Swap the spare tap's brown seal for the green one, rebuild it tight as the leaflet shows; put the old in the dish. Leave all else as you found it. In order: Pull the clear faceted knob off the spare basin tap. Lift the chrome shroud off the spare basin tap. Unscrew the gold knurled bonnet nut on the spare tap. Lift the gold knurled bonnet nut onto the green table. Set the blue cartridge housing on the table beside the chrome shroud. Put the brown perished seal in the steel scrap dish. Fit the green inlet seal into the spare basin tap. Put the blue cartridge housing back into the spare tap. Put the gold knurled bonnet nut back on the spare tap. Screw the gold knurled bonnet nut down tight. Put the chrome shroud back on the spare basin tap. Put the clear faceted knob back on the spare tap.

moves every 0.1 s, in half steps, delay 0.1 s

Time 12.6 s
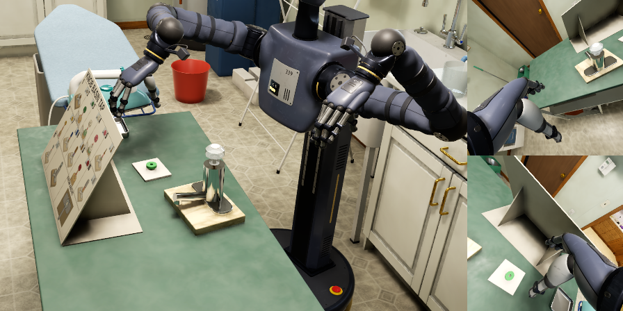C531 R446687617500600500419500442096t515488623i521606624m504606625r487607622l472604602e452654710 L566662550500600500581500558096t515512623i521394624m504394625r487393622l472396602e642667583

hold
R500494500 L500494500
R500482500e500482500 L500482500e500482500
R501470501e500468500 L501470501e497474497
R501470501e499468501 L499468501e497472497
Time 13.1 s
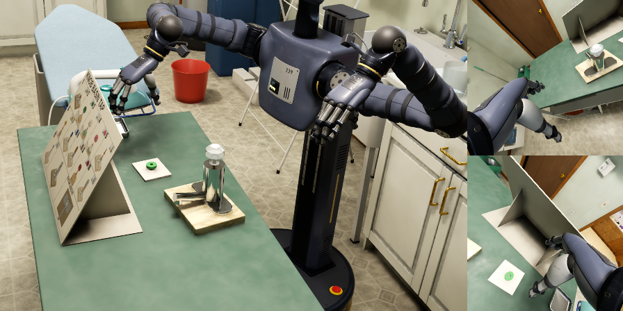C531 R446683617500600500419500442096t515488623i521606624m504606625r487607622l472604602e452650710 L566658550500600500581500558096t515512623i521394624m504394625r487393622l472396602e642663583

R499482501e499482501 L499482501e499482499
L500494500
hold
hold
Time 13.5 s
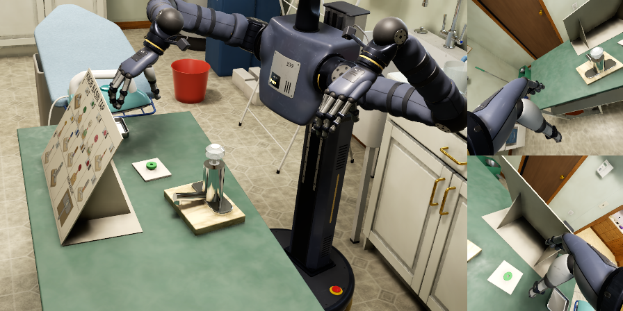C531 R446681617500600500419500442096t515488623i521606624m504606625r487607622l472604602e452648710 L566656550500600500581500558096t515512623i521394624m504394625r487393622l472396602e642661583

hold
hold
R517500514
R533500523
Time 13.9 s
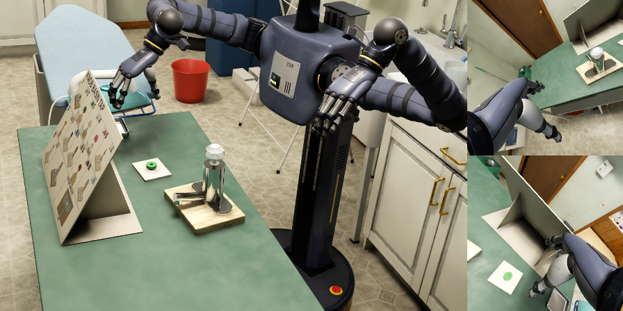C531 R447681617500600500419500442096t515488623i521606624m504606625r487607622l472604602e452648710 L566656550500600500581500558096t515512623i521394624m504394625r487393622l472396602e642661583

R538498527
R535498524
R519500515
hold
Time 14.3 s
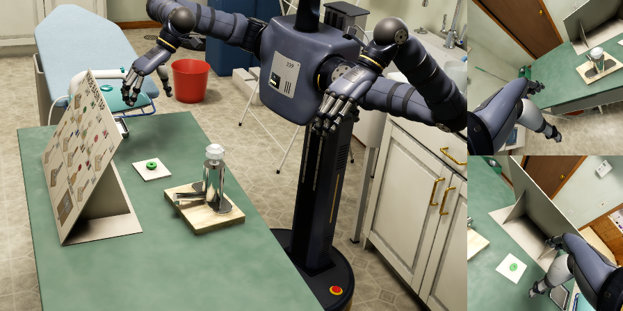C531 R454681622500600500419500442096t515488623i521606624m504606625r487607622l472604602e451647714 L566656550500600500581500558096t515512623i521394624m504394625r487393622l472396602e642661583

R500500500
hold
hold
hold
B500500505
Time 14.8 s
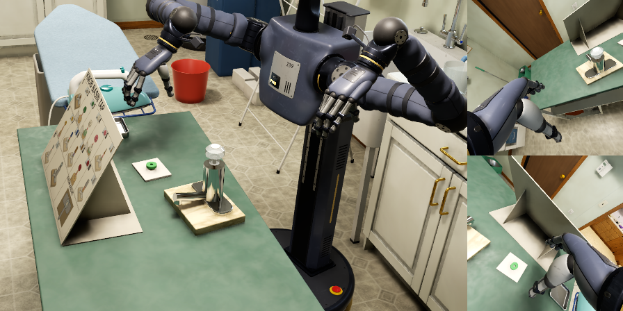C531 R455681623500600500419500442096t515488623i521606624m504606625r487607622l472604602e451647714 L566656550500600500581500558096t515512623i521394624m504394625r487393622l472396602e642661583

B500500519
R501500499 B500500537
L506500500 B500500550
R506498497 L507500498 B500500555
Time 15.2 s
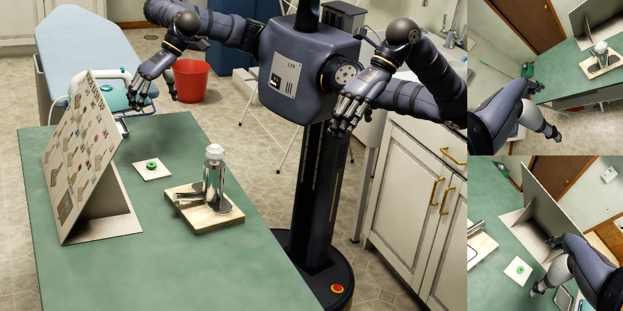C531 R463681611500600500425500434096t515488623i521606624m504606625r487607622l472604602e451647702 L581656550500600500575500566096t515512623i521394624m504394625r487393622l472396602e653661590

B500500550
B500500536
B500500516
R494500503 L493500502
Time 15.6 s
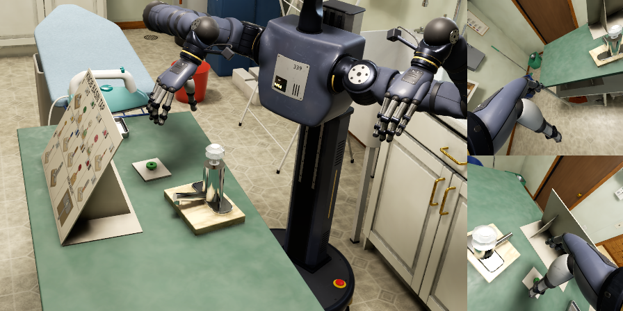C531 R475681599499600500433500426096t515488623i521606624m504606625r487607622l472604602e452646688 L599656552500600500567500574096t515512623i521394624m504394625r487393622l472396602e666661600

hold
hold
R501500501
hold
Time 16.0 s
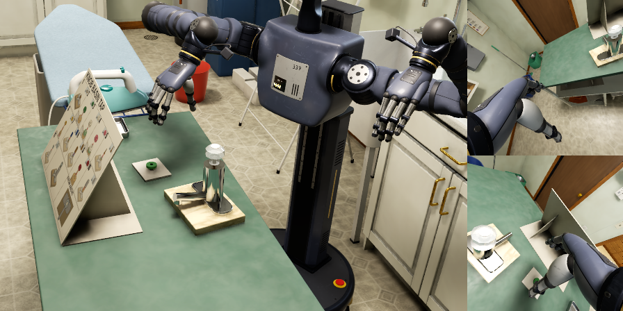C531 R474681600500600500432500426096t515488623i521606624m504606625r487607622l472604602e452646689 L598656552500600500568500574096t515512623i521394624m504394625r487393622l472396602e665661600

hold
hold
hold
Li501500500r500505501
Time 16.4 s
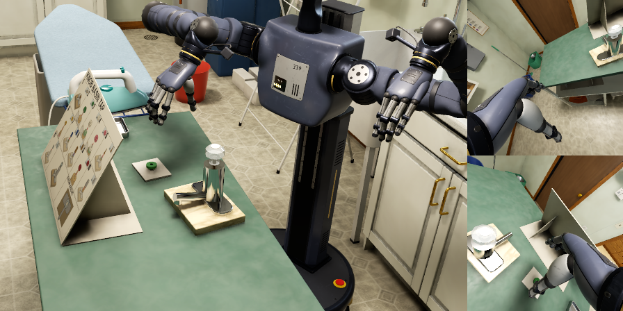C531 R473681600500600500432500426096t515488623i521606624m504606625r487607622l472604602e451647689 L598656552500600500568500574096t515512623i521394624m504394625r487393622l472396602e665661600

Lm501500500r500528499l501515506
Li502500500m502500500r501560478l505546502
Lr502559452l507564478
Lr504536447l506548454
